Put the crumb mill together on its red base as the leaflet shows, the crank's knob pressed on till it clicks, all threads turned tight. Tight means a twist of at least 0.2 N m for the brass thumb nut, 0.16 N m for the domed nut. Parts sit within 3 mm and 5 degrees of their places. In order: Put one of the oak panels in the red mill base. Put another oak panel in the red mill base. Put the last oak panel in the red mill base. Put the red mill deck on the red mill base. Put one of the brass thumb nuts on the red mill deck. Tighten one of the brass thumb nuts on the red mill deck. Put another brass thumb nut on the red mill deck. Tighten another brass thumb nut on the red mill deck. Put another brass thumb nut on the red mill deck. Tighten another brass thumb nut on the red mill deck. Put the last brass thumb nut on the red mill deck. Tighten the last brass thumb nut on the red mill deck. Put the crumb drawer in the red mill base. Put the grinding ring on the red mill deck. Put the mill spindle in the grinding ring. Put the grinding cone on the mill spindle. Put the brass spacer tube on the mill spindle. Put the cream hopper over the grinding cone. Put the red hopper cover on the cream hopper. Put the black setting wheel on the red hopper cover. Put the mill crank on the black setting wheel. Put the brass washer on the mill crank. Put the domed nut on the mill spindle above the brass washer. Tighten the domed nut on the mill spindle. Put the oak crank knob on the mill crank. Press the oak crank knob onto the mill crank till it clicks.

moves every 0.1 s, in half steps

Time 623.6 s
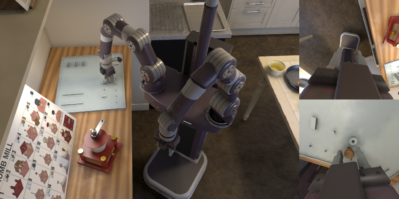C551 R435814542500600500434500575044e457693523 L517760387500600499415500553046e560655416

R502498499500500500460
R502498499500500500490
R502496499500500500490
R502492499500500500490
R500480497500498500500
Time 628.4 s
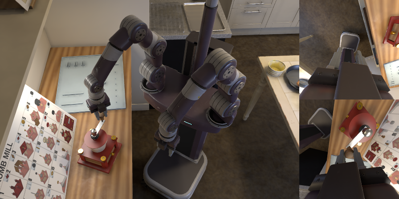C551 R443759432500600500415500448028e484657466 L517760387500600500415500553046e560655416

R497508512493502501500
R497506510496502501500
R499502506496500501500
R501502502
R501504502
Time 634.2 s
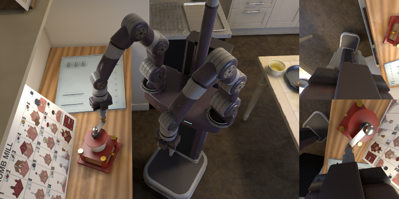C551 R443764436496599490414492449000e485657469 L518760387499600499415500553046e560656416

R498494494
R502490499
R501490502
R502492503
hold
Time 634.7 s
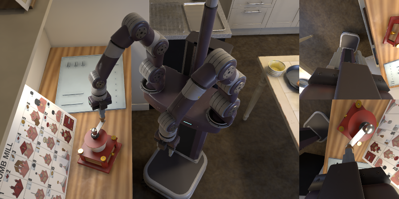C551 R442762436496599490414492449000e486656469 L517760387500600500415500553046e560655416

hold
hold
R501498502500500500540
R501498502500500500540
R503498500500500500525
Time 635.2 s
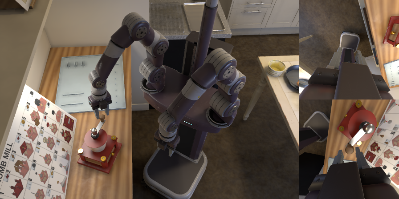C551 R442762436497599491414492449044e486656470 L517760387500600500415500553046e560655416

hold
hold
R501504502
R501510502
R502516499
R502522499
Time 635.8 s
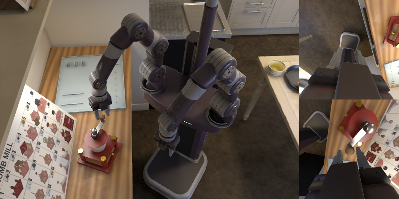C551 R442764436497599491414492449044e485657469 L517760387500600500415500553046e560655416

R502518499
R502510499
hold
R501500502
hold
hold
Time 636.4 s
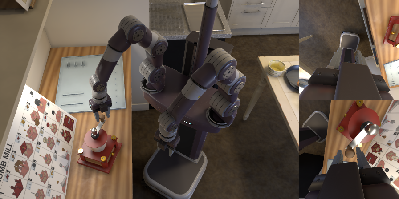C551 R442767436497599491414492449044e483658467 L517760387500600500415500553046e560655416

R503498500498500501460
R503498500498500501460
R503500500500500500468
hold
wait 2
R501498502
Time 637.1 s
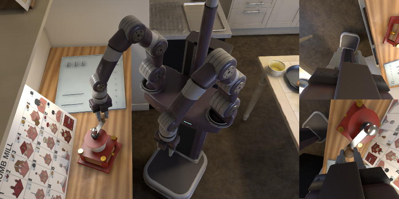C551 R442767436496599490414492449028e483658467 L517760387500600500415500553046e560655416

R503496500503500500500
R502494499506500498500
R501490494512500496500
R498486491516500495500
R497486490518500494500
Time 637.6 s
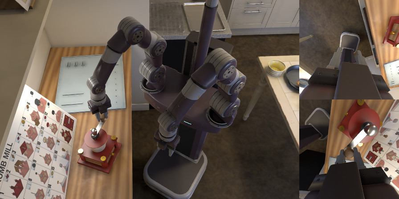C551 R442765435499600499414498448028e482658465 L517760387500600500415500553046e560655416

R498486491518500494500
R501488494514500495500
R502494496508500497500
R502496499
hold
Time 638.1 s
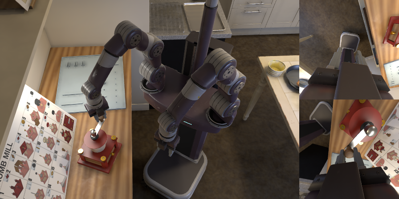C551 R441763433503600509414507449028e479659461 L517760387500600500415500553046e560655416

hold
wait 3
R504500502498500501500
R502502503496500501500
R504504505491500502500
R503508508488498504500
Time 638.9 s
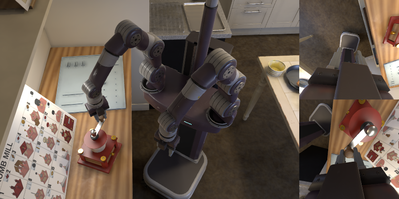C551 R441764433502600505414504449028e480659462 L517760387500600500415500553046e560655416

R503508508486498505500
R503508508486500505500
R502506506491500505500
hold
R503500500498500501500
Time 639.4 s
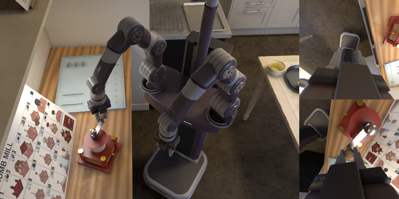C551 R441766435498600495415496448028e482658465 L517760387500600500415500553046e560655416

hold
hold
R501498502500498500522
hold
hold
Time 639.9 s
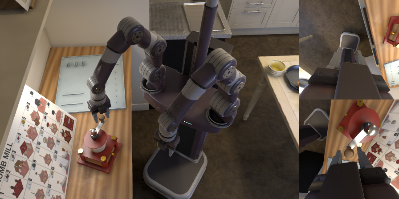C551 R441766435498600495415495447050e482658466 L517760387500600500415500553046e560655416

hold
hold
R504494502
R504488502
R503476500
R504466502
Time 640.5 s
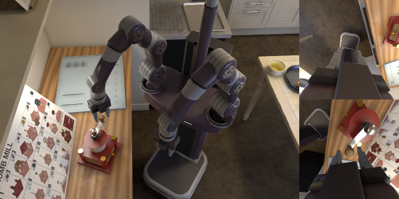C551 R442765435498600495415496447050e483658467 L517760387500600500415500553046e560655416

R518460514502500499500
R535458526503500498500e538476526 Le500502500
R547460534506500498500e543472530 Le500504500
R551466539506500498500e545474531 Le501504502
R546474533
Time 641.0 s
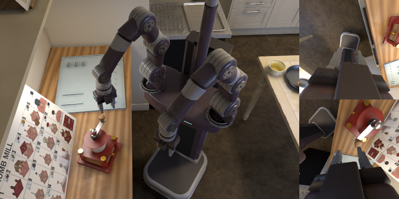C551 R451753441499600498415498447050e494651474 L517760387500600500415500553046e560656416

R535480526503500498500
R522486518
R512492509503500498500
R505498504
hold
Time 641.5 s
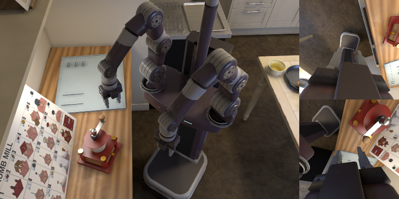C551 R456750445500600500415500447050e500650478 L517760387500600500415500553046e561656416

hold
hold
hold
hold
hold
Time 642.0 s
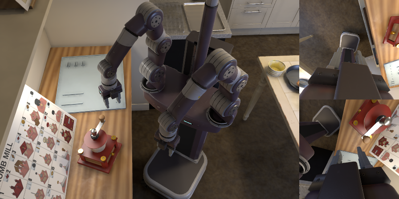C551 R456750445500600500415500447050e500650478 L517760387500600500415500553046e561656416

hold
hold
hold
hold
hold
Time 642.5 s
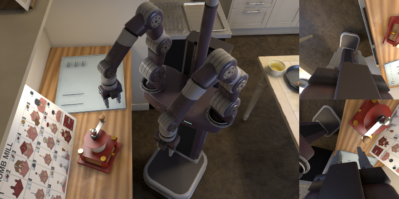C551 R456750445500600500415500447050e500650478 L517760387500600500415500553046e561656416

done
